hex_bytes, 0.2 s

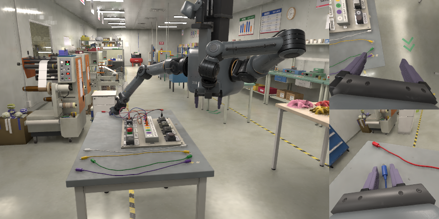R -461 570 2121, -52 53 67, 79 -1 61, 33. L 208 267 1158, 9 87 49, 98 0 -18, 94. Base. Camera 1408, 0 24 97, 100 -1 0

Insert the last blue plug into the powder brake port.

7FD7FB803800800800FFF800800800800800800000800800800
